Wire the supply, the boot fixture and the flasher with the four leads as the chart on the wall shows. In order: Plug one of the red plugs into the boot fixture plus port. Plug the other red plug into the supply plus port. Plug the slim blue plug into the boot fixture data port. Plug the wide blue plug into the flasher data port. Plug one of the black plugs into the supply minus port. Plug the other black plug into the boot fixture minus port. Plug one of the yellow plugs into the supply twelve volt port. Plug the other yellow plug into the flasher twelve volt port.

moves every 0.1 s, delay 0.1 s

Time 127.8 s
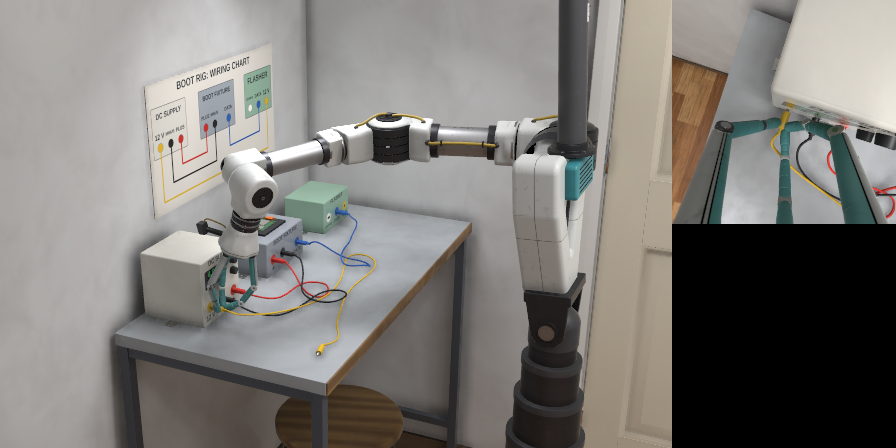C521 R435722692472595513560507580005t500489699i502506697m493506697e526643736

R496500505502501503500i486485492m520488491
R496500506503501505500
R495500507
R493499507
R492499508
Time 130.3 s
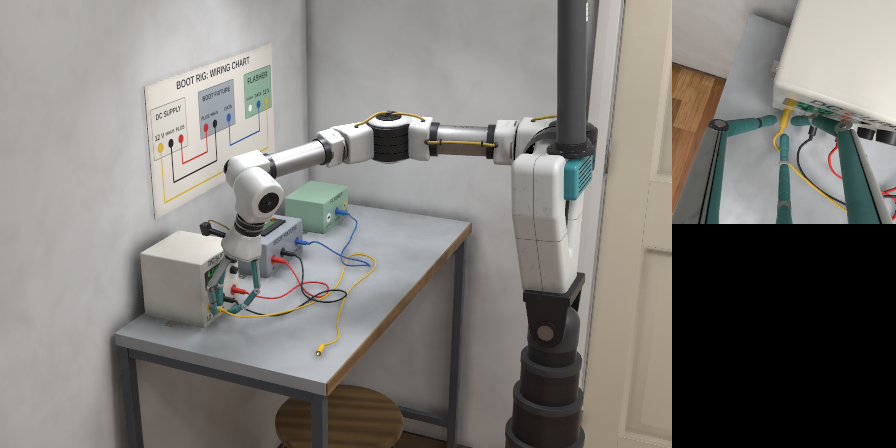C521 R435723692468593515560507580026t500480699i515510699m483511699e526642737

hold
Ri500500501
Ri499500500
Ri499500500
hold
R507496496500499501500
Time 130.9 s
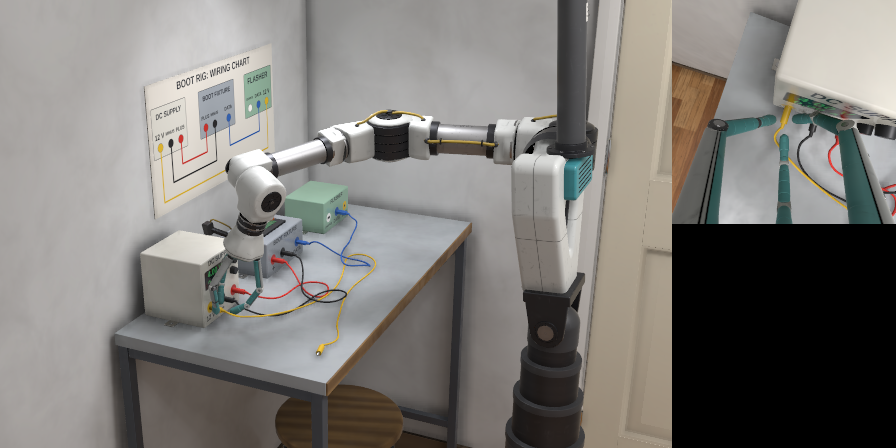C521 R436722691468593515560507580029t500480699i518510699m482511699e527642737

R519489490500498501500
R534483483501493502500
R547478477503487503500
R552481476504479504500
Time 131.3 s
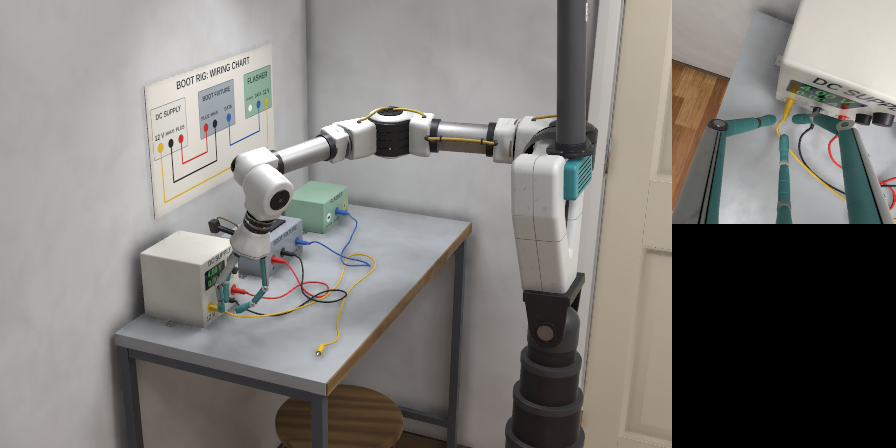C521 R440720689466593515558508581029t500480699i518510699m482511699e528640741

R550485477505472506500
R544491481505467507500
R537495483506465507500e514489528
R532498486506464506500e514492526
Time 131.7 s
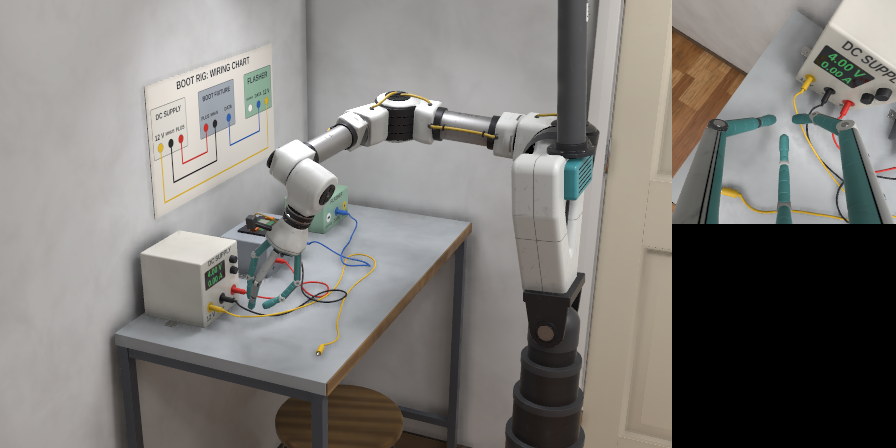C521 R456714681456590508532507594029t500480699i518510699m482511699e532634750

R528499486506463505500
R526500487505463503500
R526500488505463501500
R525500488505463499500
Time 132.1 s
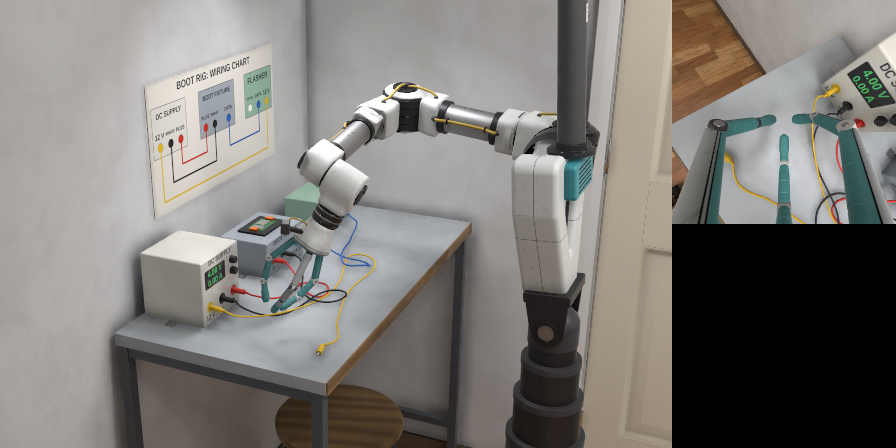C521 R465714676450586495490501600029t500480699i518510699m482511699e537631759

R524499487505463497500
R523499487506463495500
R522499487506464493500
R521500487506464492500
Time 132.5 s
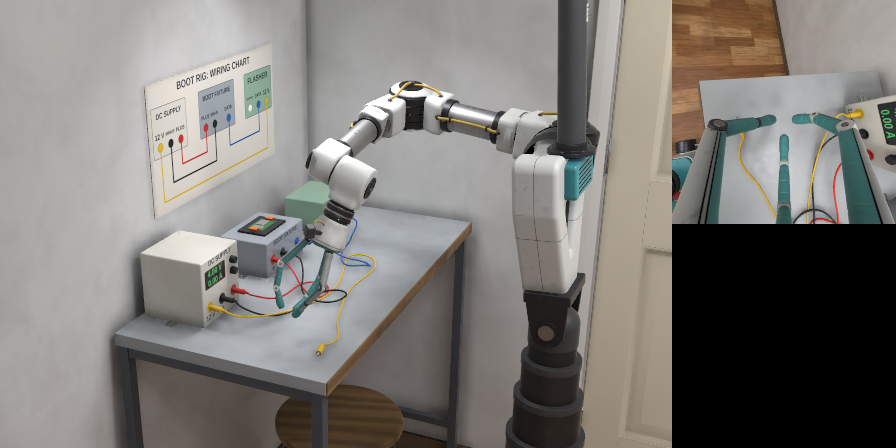C521 R474714671457588480450495587029t500480699i518510699m482511699e540632765

R521501486506464491500
R520505486507464490500
R520511485507465490500
R517518487506470491500
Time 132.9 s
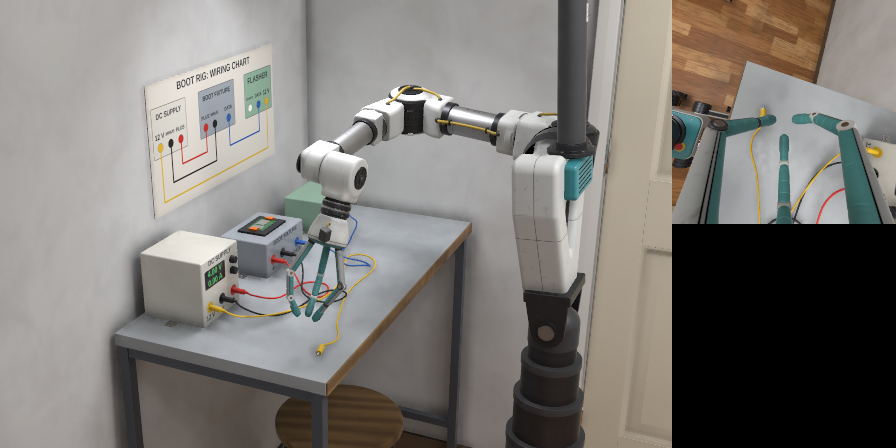C521 R482715667476593473420496559029t500480699i518510699m482511699e540635764

R512522490504479494500
R507520495502488497500
hold
hold
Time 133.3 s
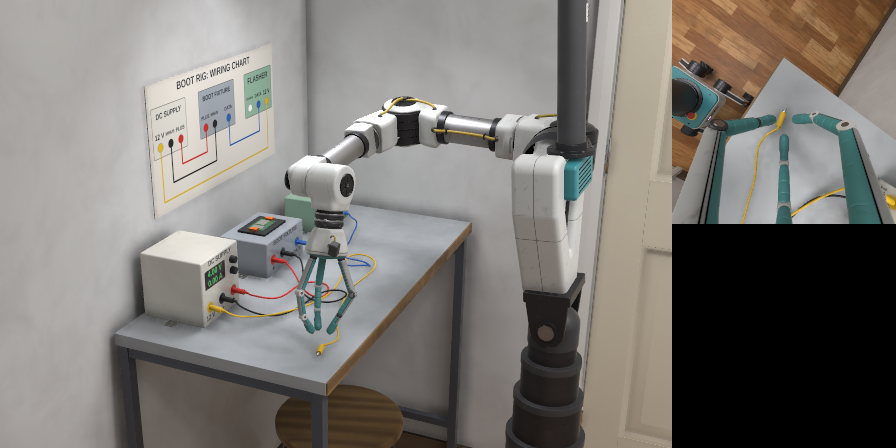C521 R487722663491596473406501535029t500480699i518510699m482511699e536640760

hold
hold
R499509499501498500500
R497518500501495499500t500502500i498499500m502499500
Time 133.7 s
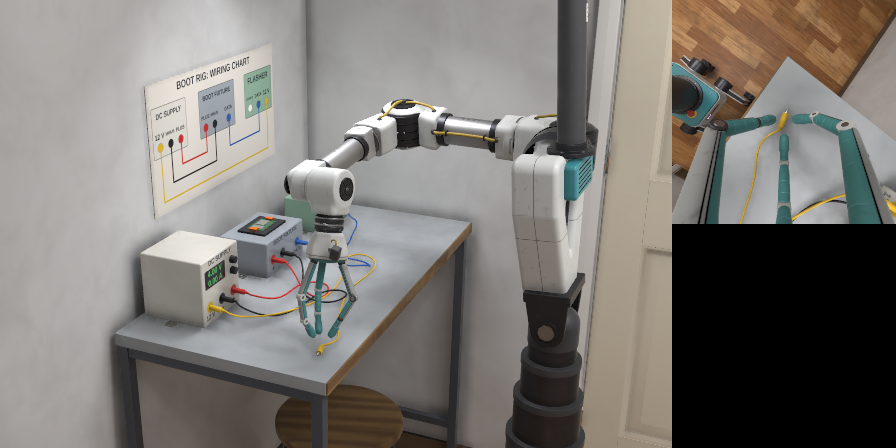C521 R488723663492596473406501533029t500480699i518510699m482511699e536641760

R497524500t500505499i494497499m505497499
R498521500t500501500i498499500m501499500
R500517499
R501513499
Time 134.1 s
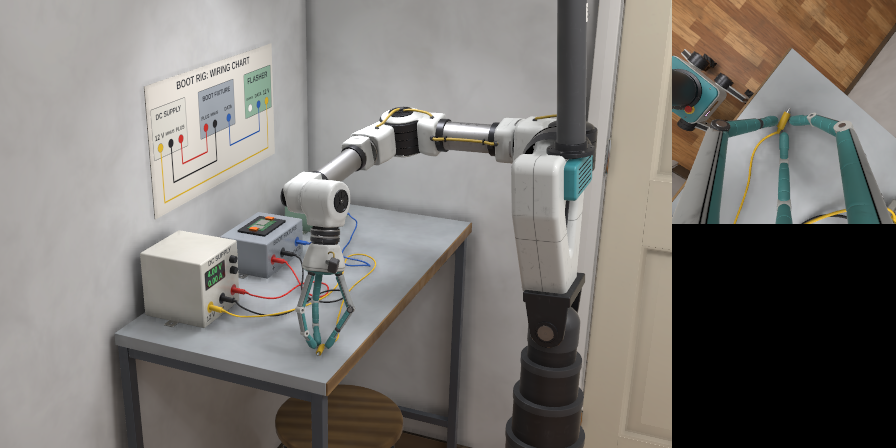C521 R487730664494596474404502529022t500482699i515508699m485509699e536646758

hold
R501507498t500502500i498499500m499500502
Rt500505500i496498500m499500503
hold
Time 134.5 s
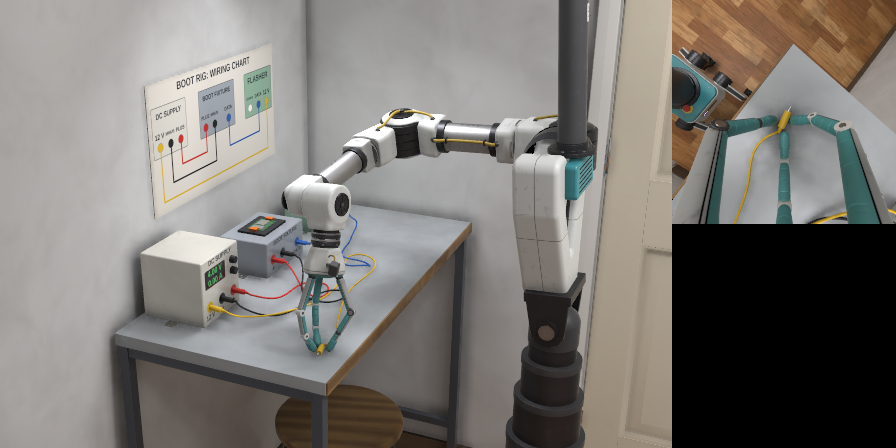C521 R487731664494596474404501529020t500482699i515508699m488508696e536647758

Rt500505500i496498500m499500503
Rt500505500i496498500m499499503
Ri496497500
Rt500499500i501500500m500499502
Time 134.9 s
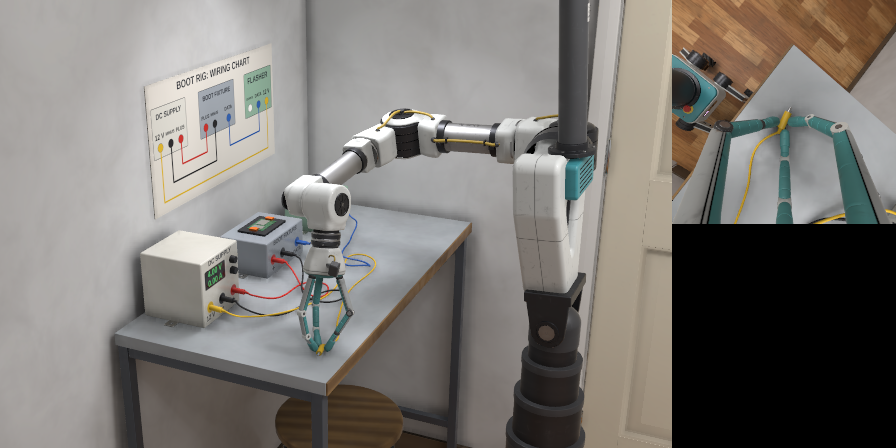C521 R487731664494596474404502529012t500486700i511507700m491507698e536647758

Rt500504498i495496498m500498500
Rt500512496i486491494m508494497
Rt500519493i478487490m516490493
R500504498t500520493i480486490m518488492
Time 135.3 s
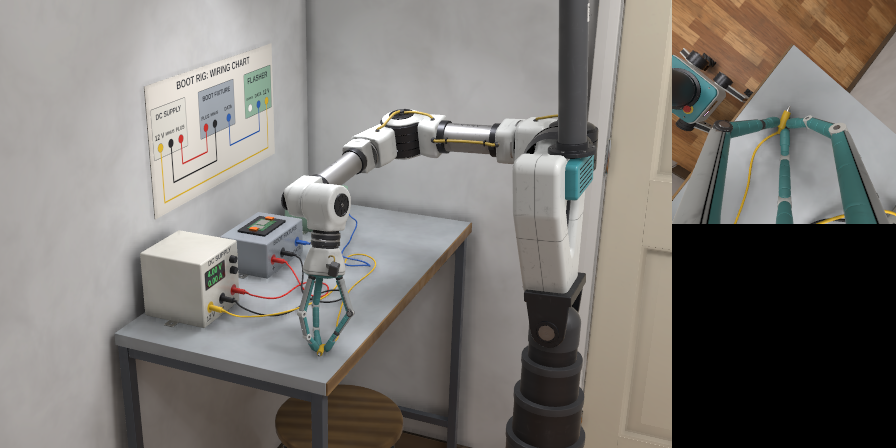C521 R487732664494596474404502529007t500487699i506506698m493506697e536647758

R500499498i485486492m517487492
R500491498e501492502
R500474498i486485493
R500460498t500516495i490487495m513489494
